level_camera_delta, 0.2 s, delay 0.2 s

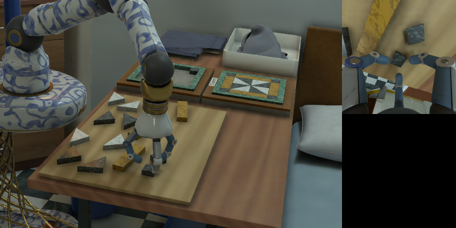R 1 686 1231, 0 100 1, 95 1 -30, 47, tips 0 -31 132, 27 16 133, -27 16 133. Base. Camera 723, 3 40 91, 100 -7 0

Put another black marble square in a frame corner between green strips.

R500507501500500500499i500500500m500500500 B500500500
